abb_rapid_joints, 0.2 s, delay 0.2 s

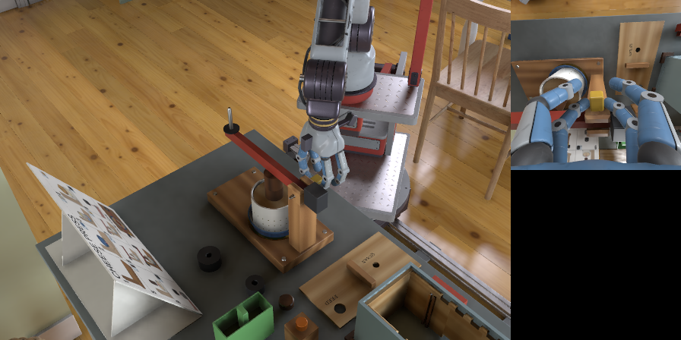R joints -5 23 104 -1 52 -49, 813 38 214, 2 -1 -100, 58 82 0, 39, tips 18 -28 146, 18 27 147, -18 19 150, -18 -18 149. Torso joints 404. Base. Camera 1705 223 1087, -69 -26 -68, -30 95 -5
MoveAbsJ [-4.6,22.8,104.2,-1.1,52.1,-49.5], vmax, fine, tool0;
g_MoveTo 39.3;
Set_thumb [18.3,-27.8,146.1];
Set_index [18.4,27.5,146.7];
Set_middle [-18.4,19.2,149.6];
Set_ring [-18.4,-17.6,149.3];
Set_torso [404.2];
Set_base [0.0,0.0,0.0];

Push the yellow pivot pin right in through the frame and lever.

g_MoveTo 58.3;
Set_thumb [18.3,-39.0,146.7];
Set_index [18.4,38.4,146.7];
Set_middle [-18.4,30.6,147.0];
Set_ring [-18.4,-29.6,147.5];
Set_base [0.0,0.1,0.0];
